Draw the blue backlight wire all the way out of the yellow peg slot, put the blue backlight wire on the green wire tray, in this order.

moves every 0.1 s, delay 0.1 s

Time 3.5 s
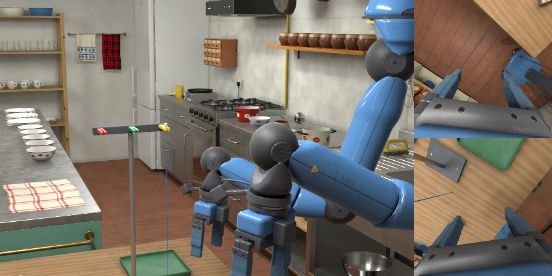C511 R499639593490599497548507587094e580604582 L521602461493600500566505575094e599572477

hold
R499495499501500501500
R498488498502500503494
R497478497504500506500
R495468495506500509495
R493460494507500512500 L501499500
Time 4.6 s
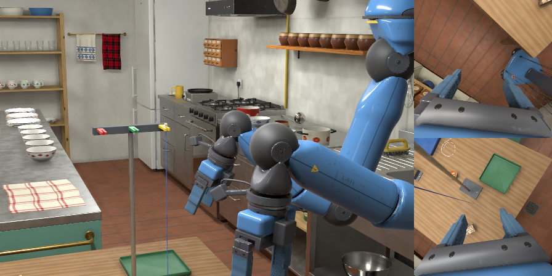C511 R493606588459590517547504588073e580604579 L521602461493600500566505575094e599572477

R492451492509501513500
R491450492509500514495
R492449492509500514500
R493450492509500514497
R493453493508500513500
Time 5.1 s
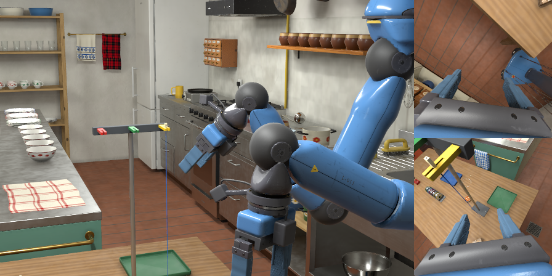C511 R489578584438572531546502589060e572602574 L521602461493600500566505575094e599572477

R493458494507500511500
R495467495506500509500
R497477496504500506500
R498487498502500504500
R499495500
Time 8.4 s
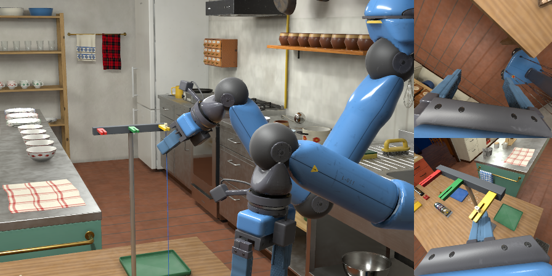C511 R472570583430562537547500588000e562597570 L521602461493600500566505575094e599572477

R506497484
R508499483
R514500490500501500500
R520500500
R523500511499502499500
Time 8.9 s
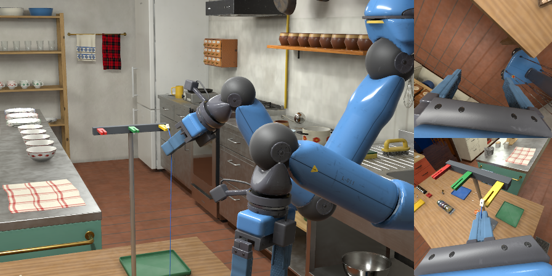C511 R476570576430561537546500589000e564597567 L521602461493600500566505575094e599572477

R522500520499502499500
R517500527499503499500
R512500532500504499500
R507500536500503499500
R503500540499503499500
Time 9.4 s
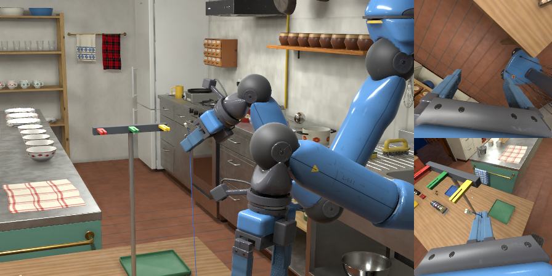C511 R487570588433563539551500586000e569600572 L521602462493600500566505575094e599572477

R497501543499504499500
R492501545500504499500
R484502543500503499500
R476502539500503499500
R471503534500504499500
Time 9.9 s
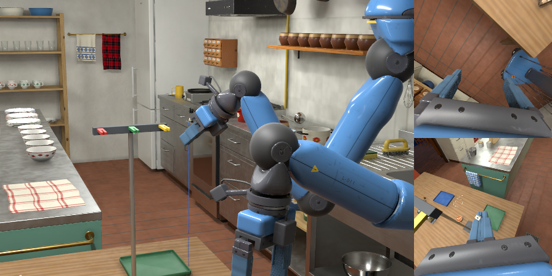C511 R483570611436565542556500583000e565599582 L521602461493600500566505575094e599572477

R468503530500504500500
R468504527499503500500
R470504525499503500500
R474504526500504500500
R478504527500504500500
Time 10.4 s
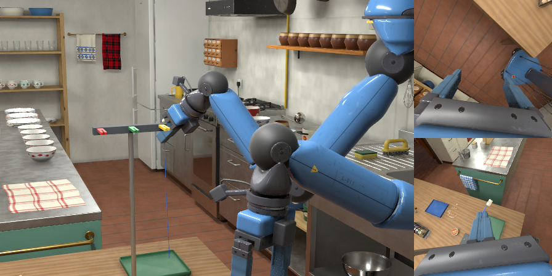C511 R467573628441566546561500579000e555592590 L521602461493600500566505575094e599572477

R481504526500503500500
R482504524500502500500
R485502518500502500500
R487501511500501500500
R492500505
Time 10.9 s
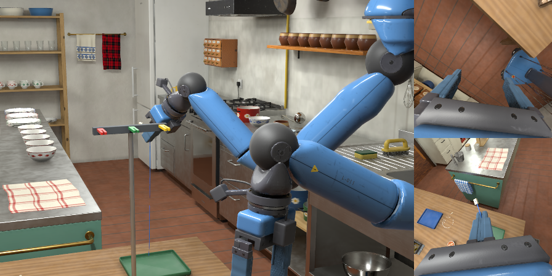C511 R456575642444567549566500575000e549586595 L521602462493600500566505575094e599572477

hold
hold
hold
hold
hold
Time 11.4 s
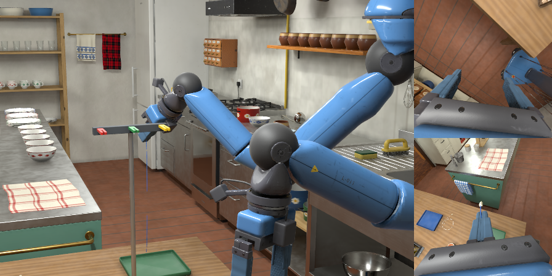C511 R454575643444567549566500575000e547585596 L521602461493600500566505575094e599572477

hold
hold
hold
hold
hold
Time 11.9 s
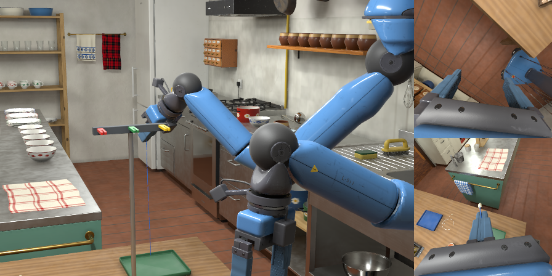C511 R454575643444567549566500575000e547585596 L521602461493600500566505575094e599572477

hold
hold
hold
hold
hold
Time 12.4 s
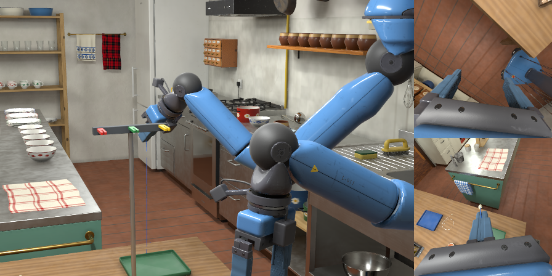C511 R454575643444567549566500575000e547585596 L521602461493600500566505575094e599572477

hold
hold
hold
hold
hold
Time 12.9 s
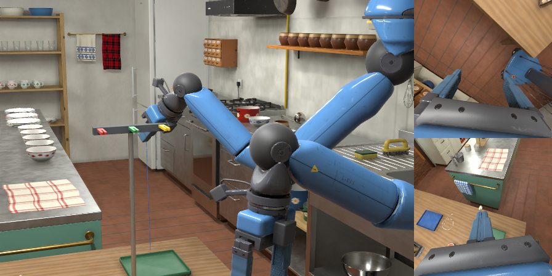C511 R454575643444567549566500575000e547585596 L521602461493600500566505575094e599572477

hold
hold
hold
hold
hold
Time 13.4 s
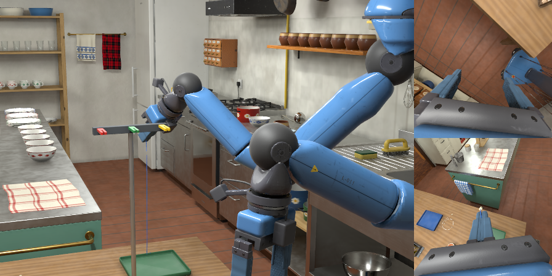C511 R454575643444567549566500575000e547585596 L521602461493600500566505575094e599572477

hold
hold
hold
hold
hold
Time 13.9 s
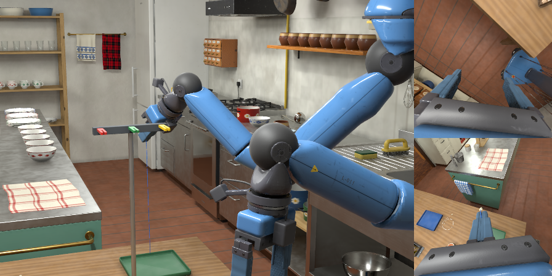C511 R454575643444567549566500575000e547585596 L521602461493600500566505575094e599572477

hold
hold
R501501501
R504505503
R509509506
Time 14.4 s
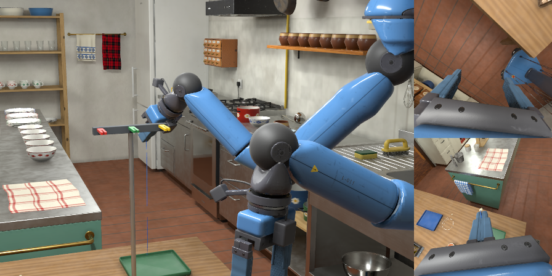C511 R454576643444567549566500575000e548585596 L521602461493600500566505575094e599572477

R514515509
R519521509500501499500
R525526502
R527528494
R524530485
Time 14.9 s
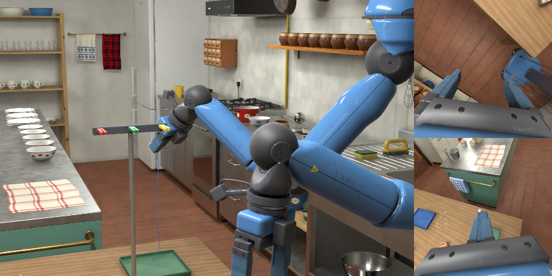C511 R463585646445568549566499575000e557592596 L521602462493600500566505575094e599572477

R519530478
R510529474499500500500
R502529472
R494530472
R487530474500500499500
